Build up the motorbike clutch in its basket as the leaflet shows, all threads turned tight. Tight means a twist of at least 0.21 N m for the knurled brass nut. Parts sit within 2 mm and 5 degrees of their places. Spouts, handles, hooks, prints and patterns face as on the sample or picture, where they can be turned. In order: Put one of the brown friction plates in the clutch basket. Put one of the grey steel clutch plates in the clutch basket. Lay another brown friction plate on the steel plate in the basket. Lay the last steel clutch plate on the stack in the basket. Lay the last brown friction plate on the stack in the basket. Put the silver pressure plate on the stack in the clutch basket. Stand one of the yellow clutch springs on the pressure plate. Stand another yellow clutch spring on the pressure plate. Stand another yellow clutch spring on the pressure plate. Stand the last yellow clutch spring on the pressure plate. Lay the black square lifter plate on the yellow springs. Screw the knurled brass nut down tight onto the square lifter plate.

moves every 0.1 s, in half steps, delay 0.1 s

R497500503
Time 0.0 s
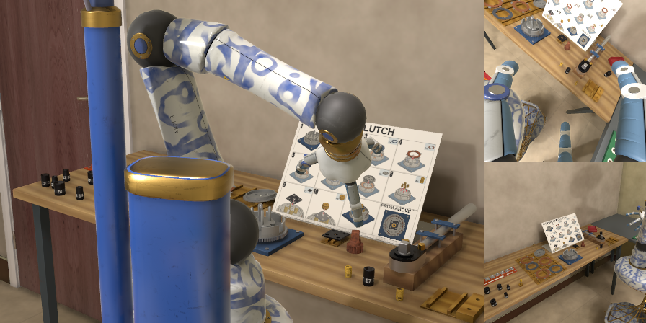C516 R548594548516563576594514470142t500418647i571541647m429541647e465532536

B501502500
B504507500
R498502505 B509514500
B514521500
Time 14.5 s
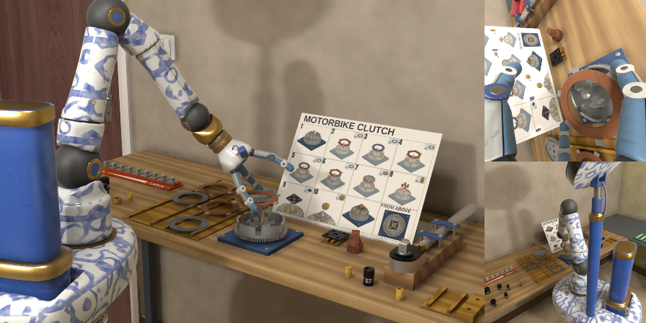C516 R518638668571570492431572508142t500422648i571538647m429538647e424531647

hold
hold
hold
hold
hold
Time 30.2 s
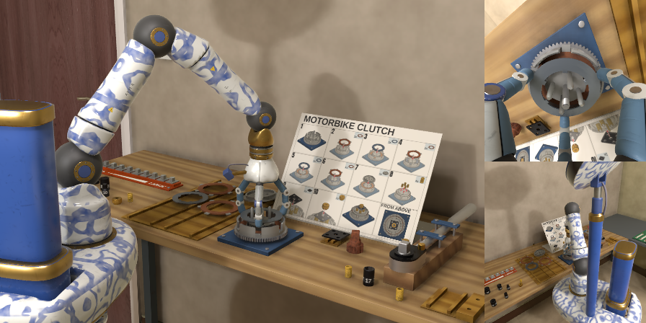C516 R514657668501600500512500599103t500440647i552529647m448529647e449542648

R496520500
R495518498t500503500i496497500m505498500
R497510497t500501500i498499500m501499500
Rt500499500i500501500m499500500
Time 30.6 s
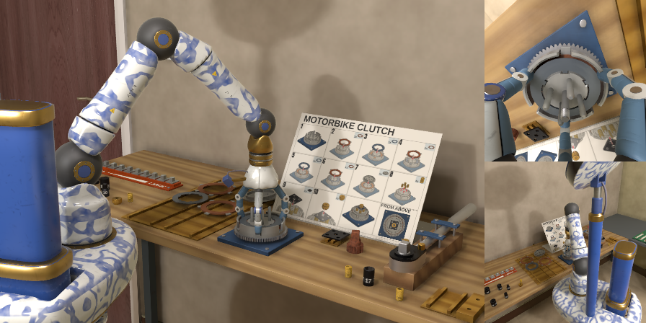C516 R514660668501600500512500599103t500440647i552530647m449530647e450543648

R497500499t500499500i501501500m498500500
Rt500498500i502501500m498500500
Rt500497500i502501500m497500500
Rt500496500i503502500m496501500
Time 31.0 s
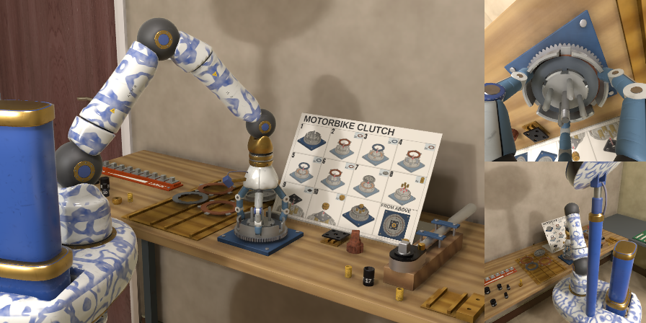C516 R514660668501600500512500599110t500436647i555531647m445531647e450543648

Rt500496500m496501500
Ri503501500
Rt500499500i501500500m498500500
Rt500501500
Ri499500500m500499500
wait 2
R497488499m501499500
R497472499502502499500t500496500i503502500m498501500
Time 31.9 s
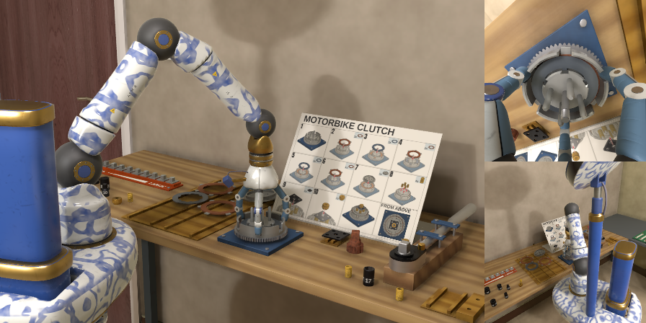C516 R514659668501600500512500599113t500436647i556532647m444531647e450543648

R495454498505510496500t500490500i508505500m492505500
R493442503508520494500t500487500i513508500m488508500
R488444523512528493500t500486499i514509498m486509498
R482458543516532491500t500486496i512507496m488508496
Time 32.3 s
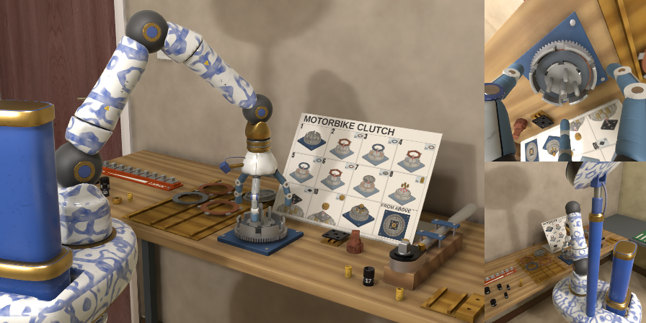C516 R513647671506600506526493596142t500421647i569540646m431539647e442538645

R476474559516532491500t500494498
R474486564516532493500t500495498
R473494569519532494500
R472498571519532494500
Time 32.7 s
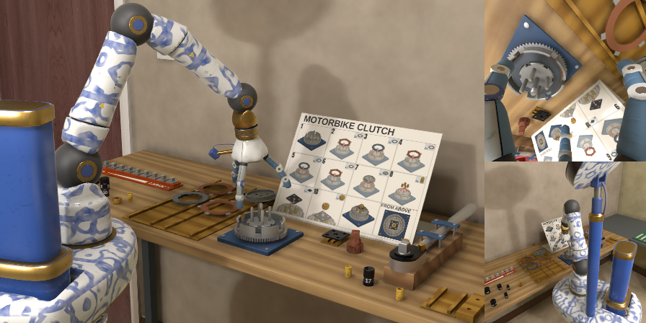C516 R509643683513598515545481587142t500413644i576544643m424544643e436535645

R473500573519530494500
R473502573522530495500
R472502571523530497500
R472500571523530497500
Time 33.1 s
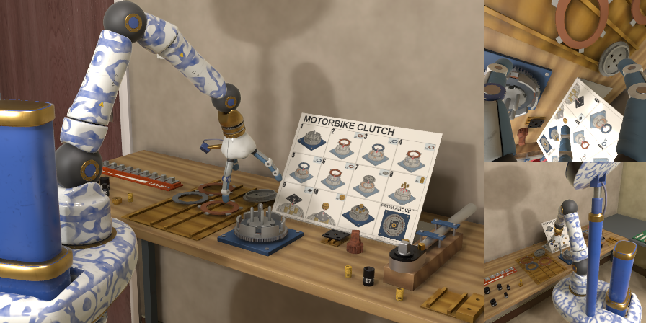C516 R503643702523594527565465567142t500412643i576544643m424544643e431534649

R472500571523530497500
R472500571523530498500
R472502571523528498500
R472502571524528500500
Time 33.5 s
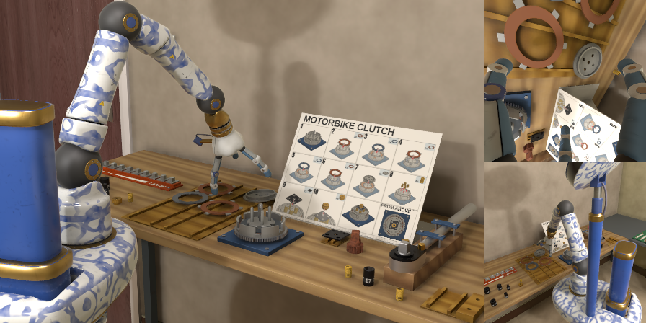C516 R498643719531588536578455544142t500412643i576544643m424544643e428535654

R471500574526528499500
R473500573526526499500
R472502571527526501500
R472504571528526503500
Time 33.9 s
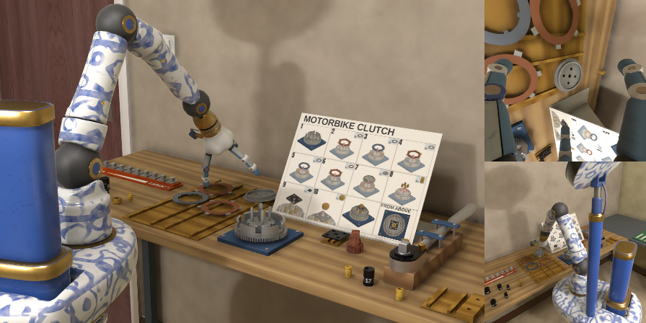C516 R493644735539580545585450517142t500412643i576544643m424544643e425537661

R472508571528524503500
R472512571529524502500
R474516570530524504500
R474520566528522505500
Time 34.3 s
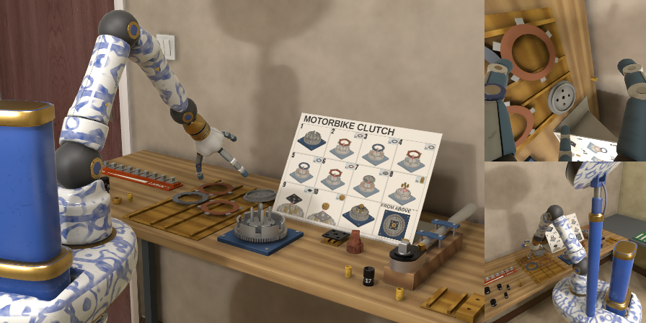C516 R488646751546571553587452489142t500412643i576544643m424544643e426542669

R476524561528518505500
R479526553526516504500
R486520539519512503500
R488514523512506501500
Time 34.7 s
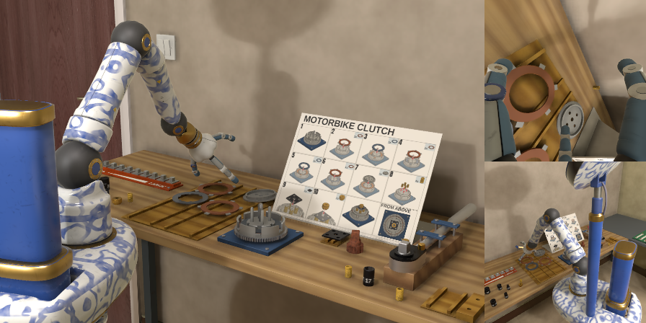C516 R484651763550563559586459470142t500412643i576544643m424544643e431549675

R493506510507502501500
hold
hold
hold
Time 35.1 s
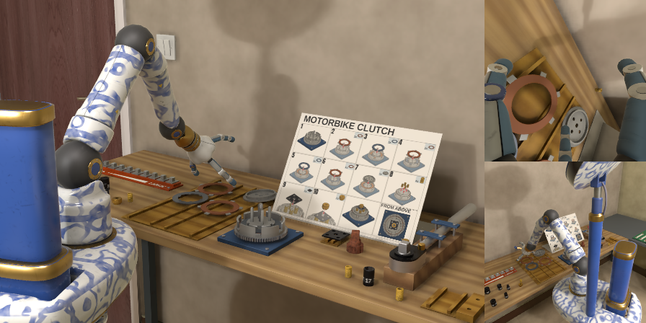C516 R484652764551562560586461468142t500412643i576544643m424544643e433550676

R497510499
R498522496
R498532496
R498534496
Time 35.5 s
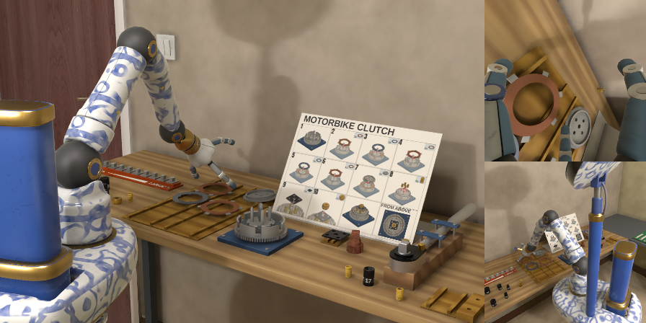C516 R484655764551562560586461468142t500412643i576544643m424544643e434551677

R497528497
R497522497t500506503i499500501m502499501
R497514499t500508503i494497503m506496503
R497510499i492495503m508495503
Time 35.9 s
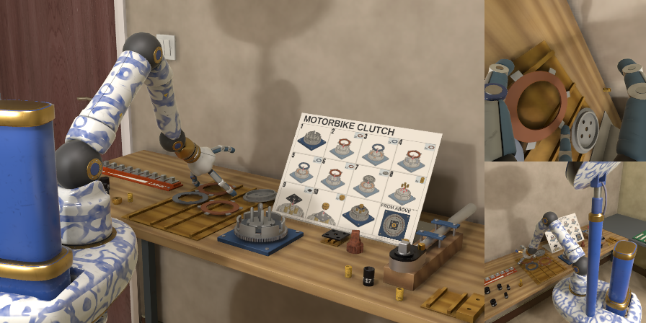C516 R484661764551562560586461468142t500415645i575543644m426544644e437555680

Rt500501501i499499501m500499501
Rt500503502i499499501m501498501
Rt500503501
Rt500508502i494497503m504495503
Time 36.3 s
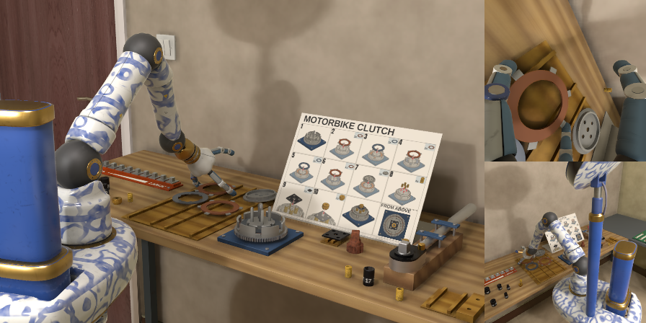C516 R483661764551562560586461468142t500416646i572541646m430543646e437555680

Rt500508502
R499504498500498500500
hold
hold
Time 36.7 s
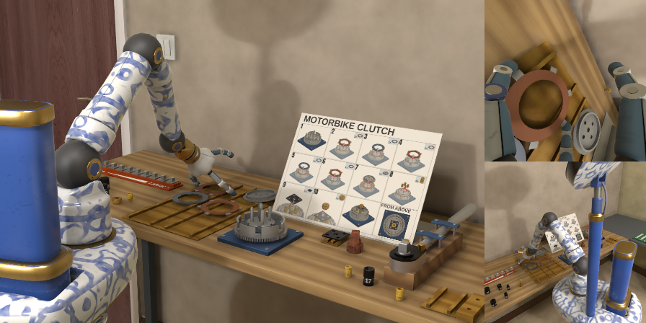C516 R483661764550562560586461468142t500417646i566538648m431543647e437555680

R501490497
R502474495
R504446485
R507428471
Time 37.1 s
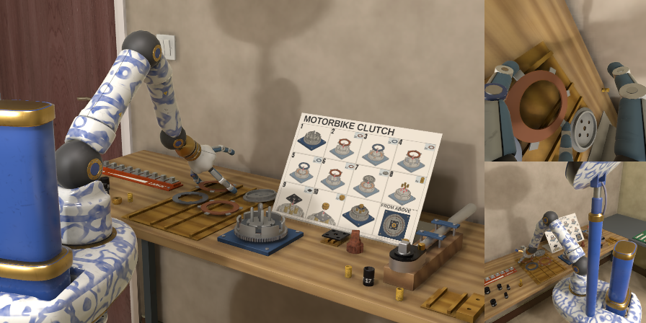C516 R484655763550562560586461468142t500419646i566538648m430543647e435551676

R516428447m505496502
R523438424
R527450412
R531460406
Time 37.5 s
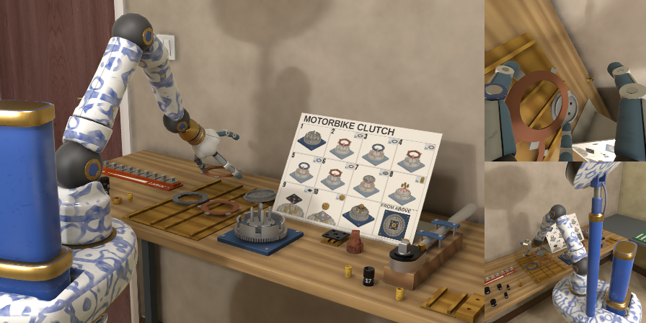C516 R489642750550562561586461468142t500420646i566538648m431543647e433542665

R532474403500498500500
R533484400
R534494398497498499500
R534500398
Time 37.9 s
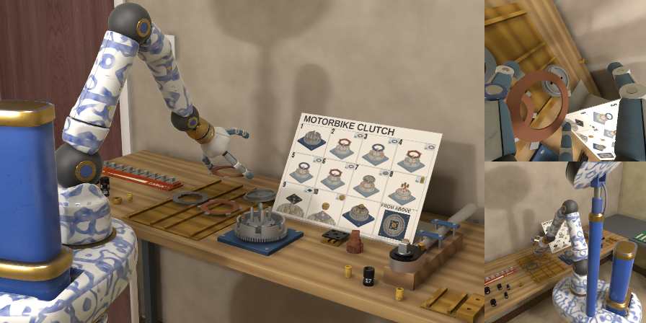C516 R497637729550562561587461469142t500420646i566538648m431544647e435535647

R534502398
R534500398t499503501m505496502
R534502398e531506425
R534502398e531510421
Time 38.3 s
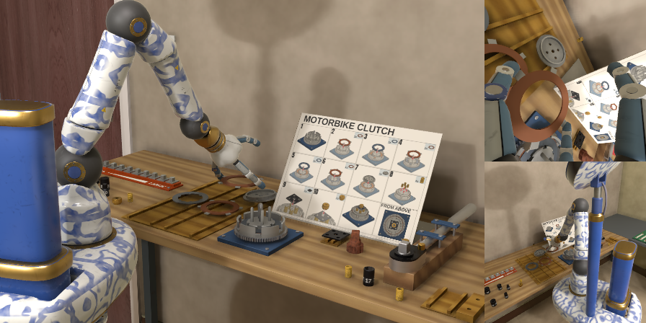C516 R506637704549562561587460470142t500419646i566538648m431544647e437533629

R536502397500498500500e528512420
R536502399t499504501m505495502
R534502404
R528502414
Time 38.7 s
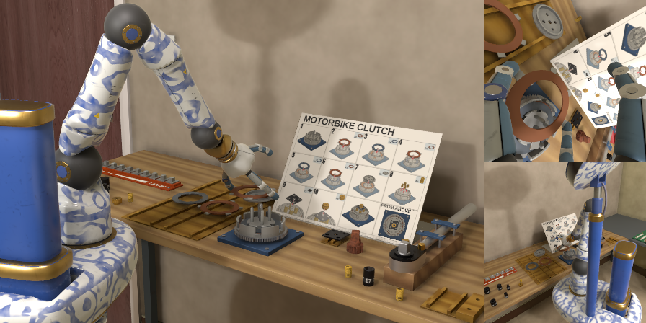C516 R513637684549562562587460471142t500419646i566538648m432544647e439534616

R518504437
R512506462
R504504483
hold
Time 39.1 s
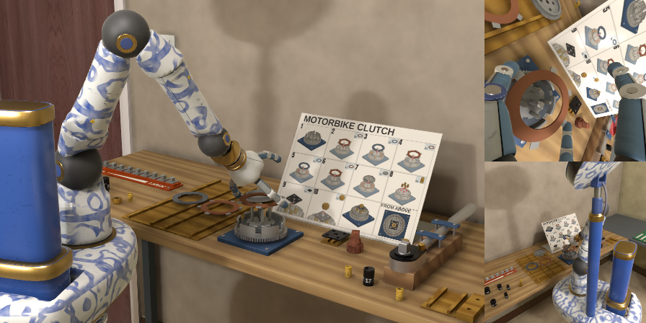C516 R517638673549562561587460471142t500419646i566538648m432544647e439536605

R497500497
hold
hold
R494506496503500501500
R493516494504500500500
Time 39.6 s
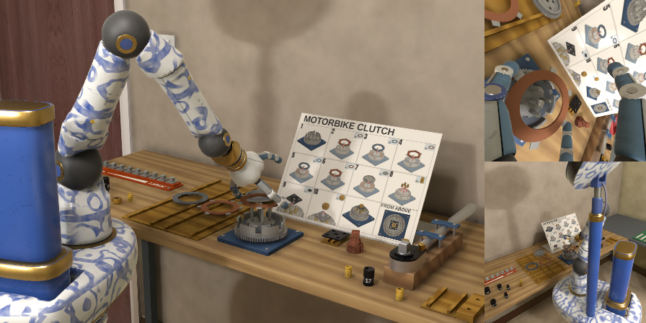C516 R517638672549562561587460471142t500419646i566538648m432544647e440536604

R496532495
R496544500502500499500
R496542500t499504502m504494503
R497534497
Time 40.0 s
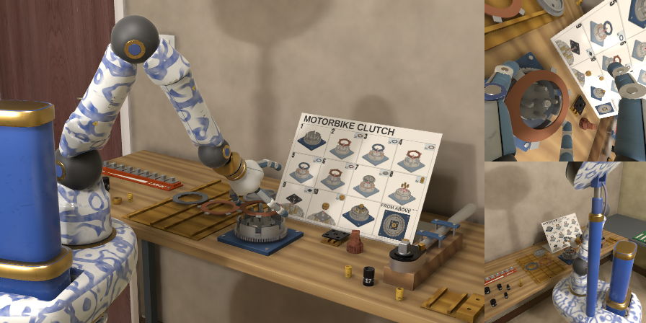C516 R517646672549560563587461470142t500419646i566538648m432544647e447540604

R497528497
R497524497
R496520500
R496516500t500503501m503496502
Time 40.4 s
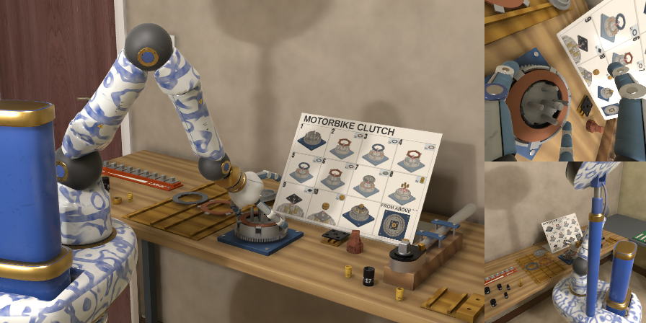C516 R517652672549560563587460470142t500419646i566538648m432543647e452543604

R497510499t500501500m501499500
Rt500499500m500500499
Rt500499500i501501500m499500499
Rt500498500i502501499m498501499
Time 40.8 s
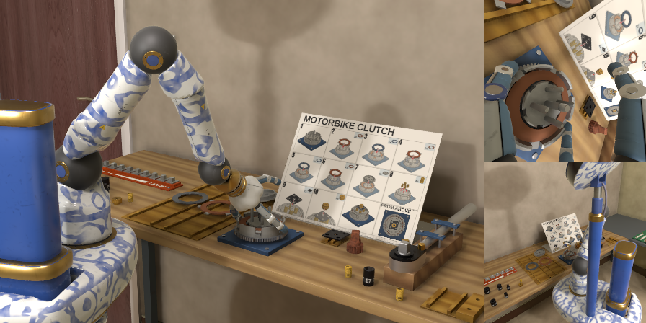C516 R517653672549560563587461470142t500417646i566538648m431544646e453544605

Rt500498499i503502499m497501499
Rt500495497i506503497m495502497
Ri506503497m496500499
Rt500498499i505503497m497499499
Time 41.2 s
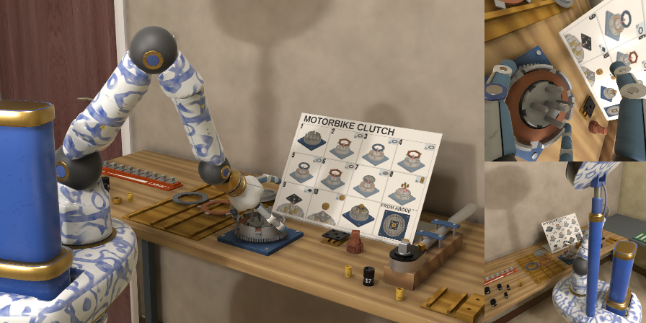C516 R517653672549560563587461470142t500415645i569540647m428545645e453544605

Ri504502498m498498500
hold
hold
Rm499500499
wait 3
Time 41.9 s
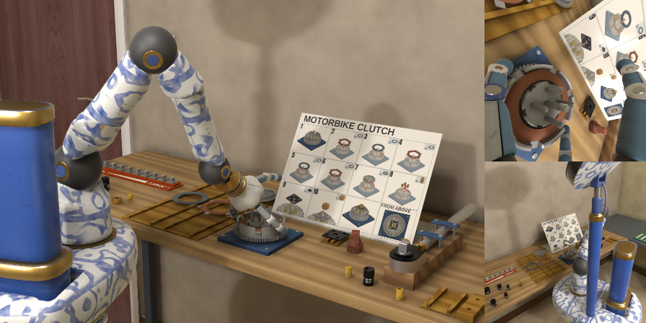C516 R517653672549560563587461470142t500413644i575543644m424544643e453544605

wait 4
R496500500
hold
hold
hold
R497488499
R497470499t500505502i496498502m502499501
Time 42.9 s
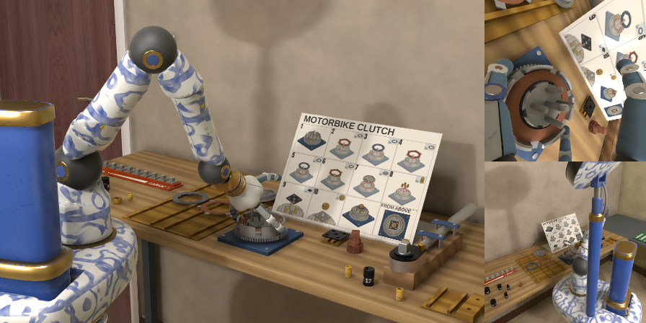C516 R517653672549560563587461470142t500413644i575543644m424544643e453544605

R495444502497500508500t500510503i492495503m506496504
R489426509493504514500t500512502i489494502m509495503
R472432530487508519500i491495501m509495502
R452450556484510522500i490494500m509495501
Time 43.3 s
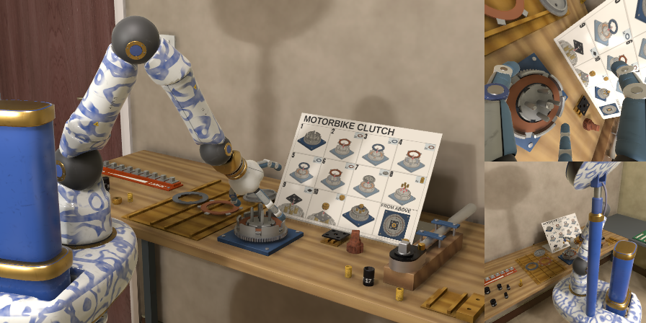C516 R516642673546565560589465470142t500422647i568539647m429541646e442538603

R442468571485510522500t500501500i491495500m511494500
R430484583486510524500t500506500i496498500m509495500
R425492588486510524500t500509500i497498500m504498500
R428496584485510522500t500505500m501499500
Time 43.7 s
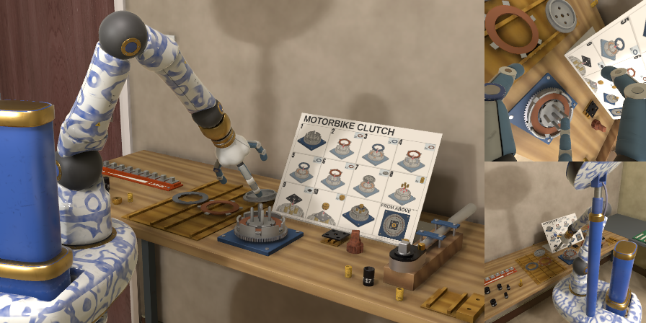C516 R502634690537580547591478465119t500430647i557533647m443533647e439535607

R430496583483510521500t500500501i493496501m506496501e548512564
R429498586483512521500t500498500i499500500m502499500e555520565
R430502583483512521500t500502500m499500500
R431508581483512521500t500505500i497498500m504498500
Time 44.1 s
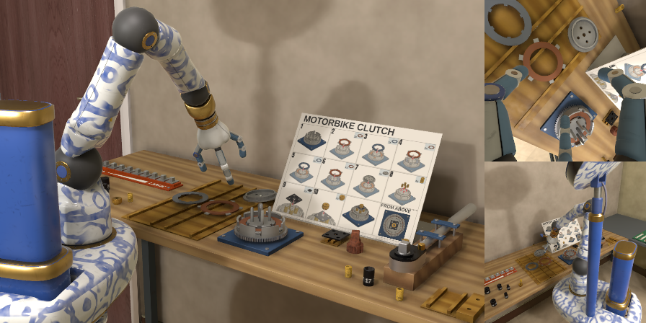C516 R489634707528590534591488460112t500432647i553531647m446531647e444536619

R431522583483514521500t500503500i501501500m499500500
R434536579481514521500t500503500i498499500m503499500e568558599
R440554572480512520500t500501500i503501500m498501500e565570603
R446568565480512520500e553576606
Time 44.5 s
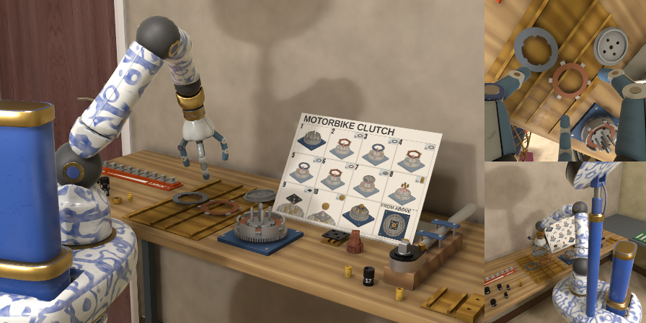C516 R474639724515597518587496451109t500436647i553531647m446531647e454543639

R452572556483512516500e540576596
R462568543486512513500i501501499e531574580
R473550527491508508500
R483532516493504505500
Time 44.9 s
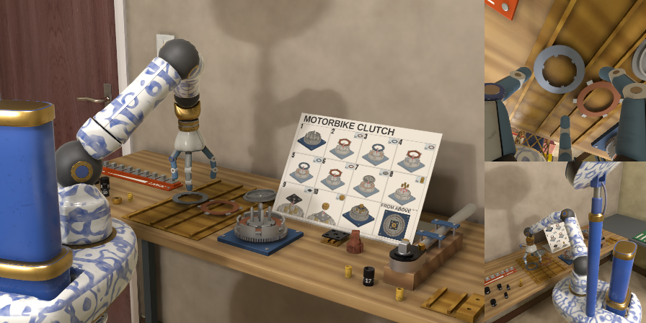C516 R463657737501600502582500442111t500436647i555532647m445531647e462560662

R490514507
hold
hold
hold
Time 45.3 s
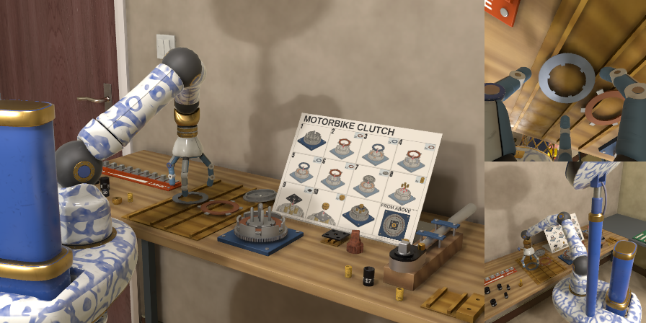C516 R462659739500600500581500441111t500437647i556532646m445531647e462562664

R499512498503502501500i499499500
R499522498
R501528497503502501500
R501532497
